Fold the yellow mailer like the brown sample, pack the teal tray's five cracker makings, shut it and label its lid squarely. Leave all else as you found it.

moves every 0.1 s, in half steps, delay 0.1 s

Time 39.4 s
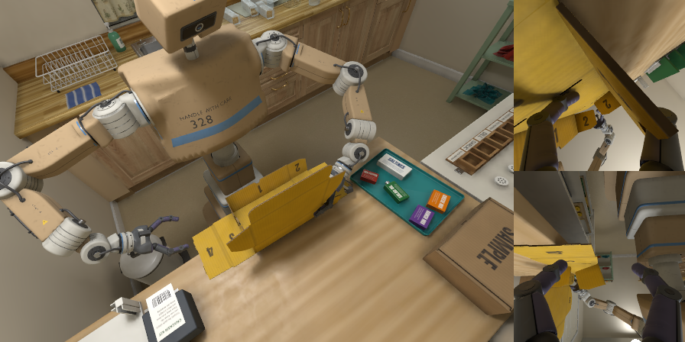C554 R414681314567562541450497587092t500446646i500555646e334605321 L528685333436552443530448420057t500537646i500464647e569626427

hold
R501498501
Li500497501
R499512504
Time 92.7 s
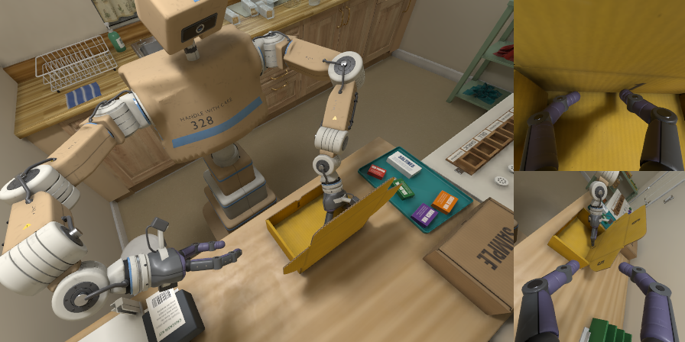C554 R472620279577550538563437455056t500463646i500536647e384588300 L549686310519575437419476447056t500537646i500465646e555601398

L508498491
L516496482
L510488492
L498476511501500501500
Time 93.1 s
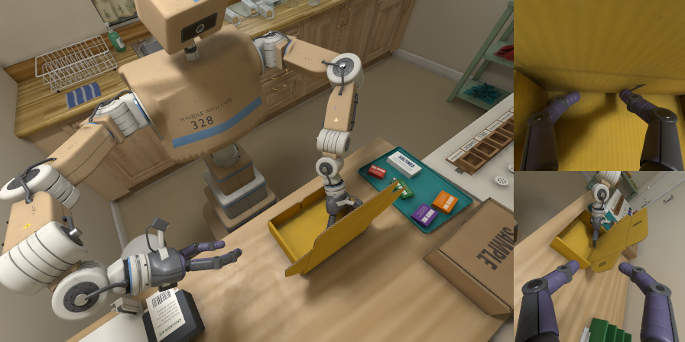C554 R472620279577550538563437455056t500463646i500536647e384588300 L551686308519575437419476447056t500537646i500465646e554601397

L492450533510504504500
L494424548522510506500
L499412555529512507500
L505410558533512508500
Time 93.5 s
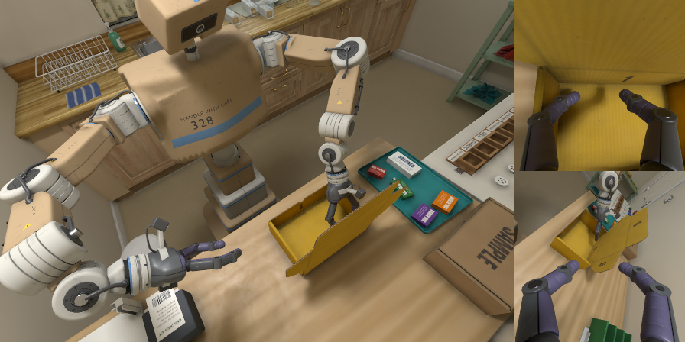C554 R472620279577550538563437455056t500463646i500536647e384588300 L550674315514582444417479448056t500537646i500465646e556593400

L525420565533510511500
L546440571529508510500
L566462573520504510500
L575478575515496511500
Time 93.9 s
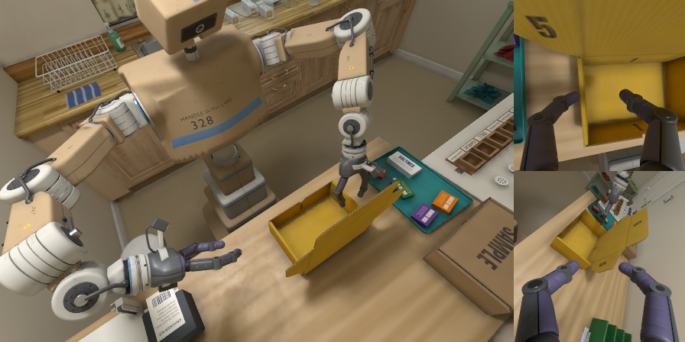C554 R472620279577550538563437455056t500463646i500536647e384588300 L557659329505592462415484450056t500537646i500465646e558579408

L569486578514476515500
L558490579512454519500
L535494569510436522500
L519498560508426521500
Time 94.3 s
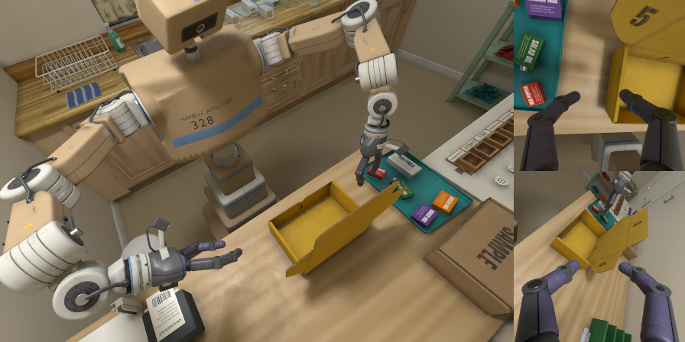C554 R473620279577550538563437455056t500463646i500536647e384588300 L571657346501596471431479430056t500537646i500465646e564578419

L512498556508424521500e511504523
L510498555507422522500e511504526
L510498555507420519500
L509498556508420518500
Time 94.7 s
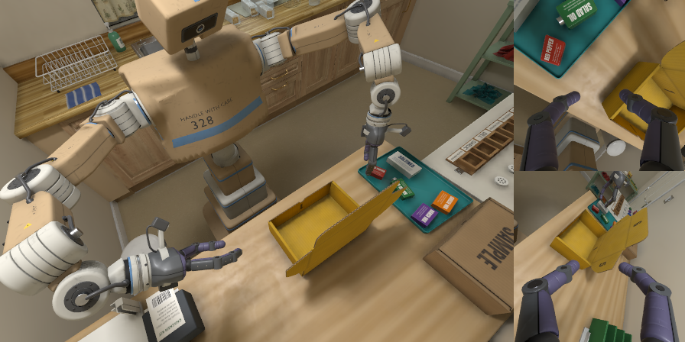C554 R473620279577550538563437455056t500463646i500536647e384588300 L574657359501597477493477403056t500537646i500465646e569579429

L509500556508420518500
L511500553508422515500e504496522
L510498555508420515500e503492524
L510496555508420515500e503494524
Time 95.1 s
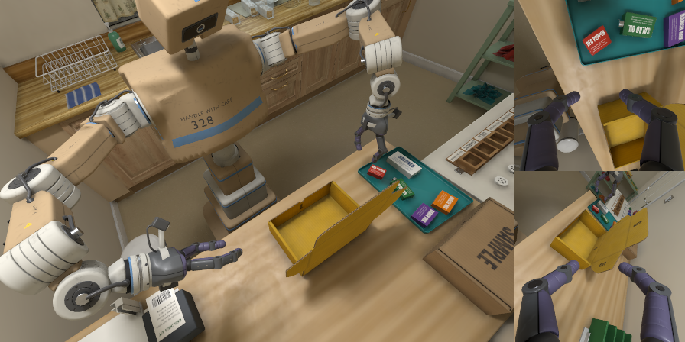C554 R473620279577550538563437455056t500463646i500536647e384588300 L576658369501598482545483412056t500537646i500465646e571580434

L510498555508420512500e501494523
L509500553508420510500e501496523
L509498553508420510500e500492524
L510498552508420510500e501496523
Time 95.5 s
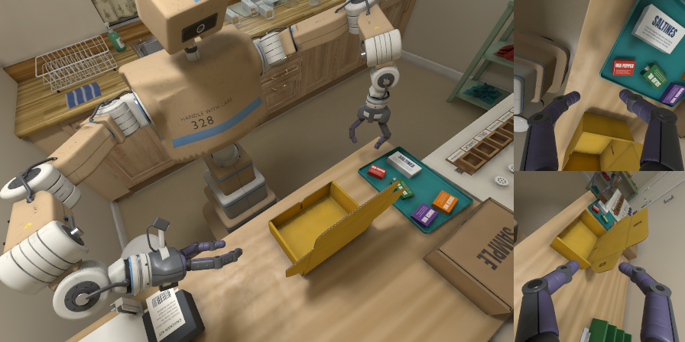C554 R473620279577550538563437455056t500463646i500536647e385588300 L579658383501599488592494461056t500537646i500465646e571578443

L510498555506420508500e501500523
L510498555506420508500e500498524
L509498553507418507500e501502523
L509498553507418504500e500502521
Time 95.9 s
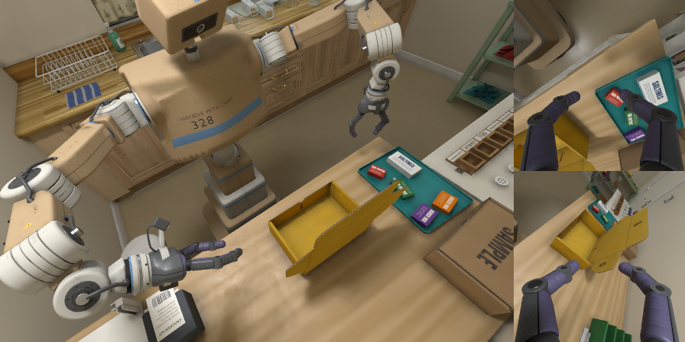C554 R473620279577550538563437455056t500463646i500536647e385588300 L582658394501600494598501521056t500537646i500465646e572578451

L509498553507420504500e497496521
L509498553507420504500e498498520
L508498545506432503500e501504514
L508498536506446503500e501504511
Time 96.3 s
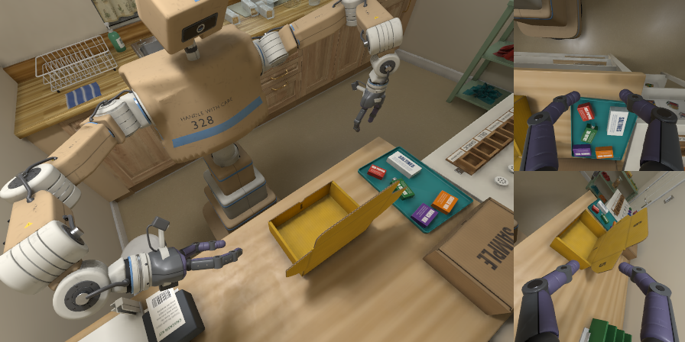C554 R473620279577550538563437455056t500463646i500536647e385588300 L584658404500600498575501567056t500537646i500465646e571579456

L503498521504468501500
hold
hold
hold
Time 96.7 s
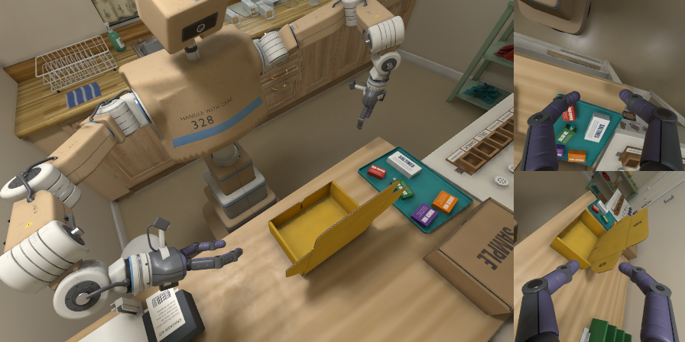C554 R473620279577550538563437455056t500463646i500536647e385588300 L585658408500600501560500580056t500537646i500465646e571579458

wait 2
R495498503 L497496500
hold
R496498502
hold
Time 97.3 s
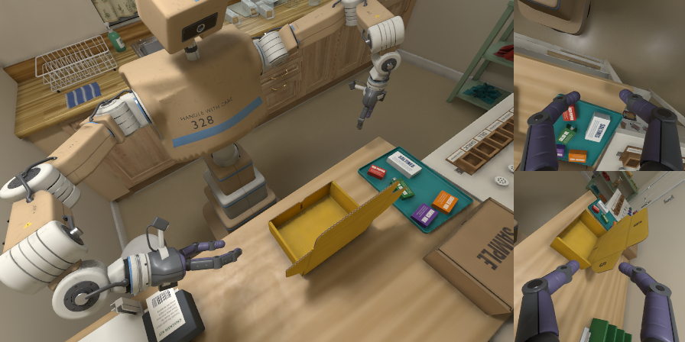C554 R472620279577550538563437455056t500463646i500536647e384588300 L584658408500600501560500580056t500537646i500465646e571579458

hold
B500501500
B500507493
B499519481
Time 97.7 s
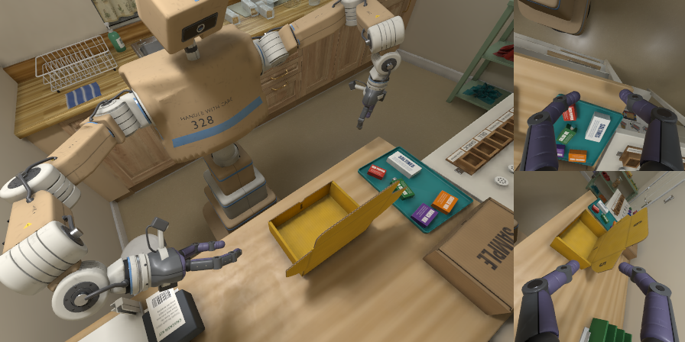C554 R472620279577550538563437455056t500463646i500536647e385588300 L585658408500600501560500580056t500537646i500465646e572579458

B499533467
B500545456
B501553448
B501559441
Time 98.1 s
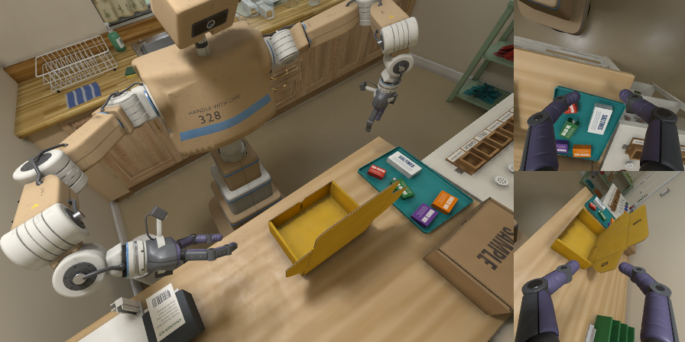C554 R470620284581550531559437449056t500463646i500536647e385588313 L594658402500600501567499574056t500537646i500465646e586579453

B502562438
B501559442
B501554447
B500545455
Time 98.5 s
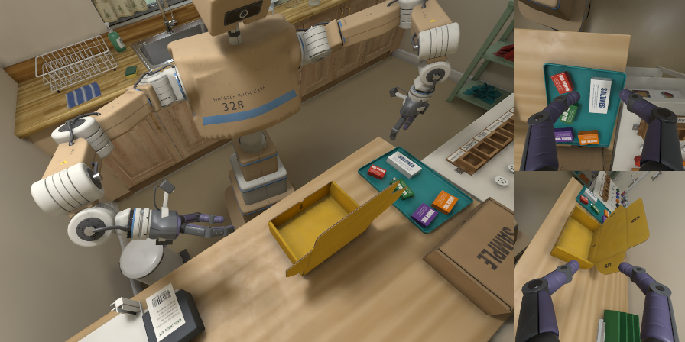C554 R470620294585550516549437439056t500463646i500536647e390588338 L612658388500600501579500561056t500537646i500465646e613579439

B500536464
B500521479
B500509491
hold
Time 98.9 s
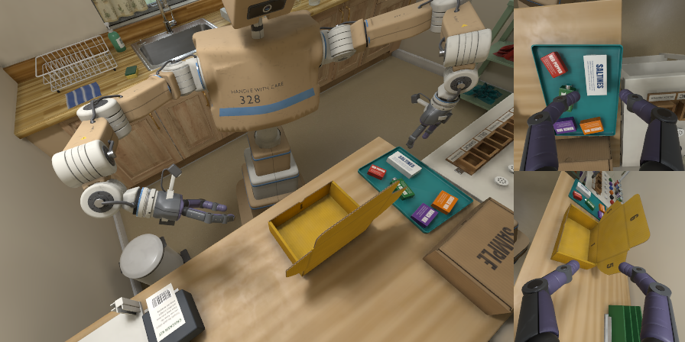C554 R470620300586551507542437434056t500463646i500536647e395588352 L621658378500600501586500552056t500537646i500465646e627579429

hold
hold
hold
L500498503
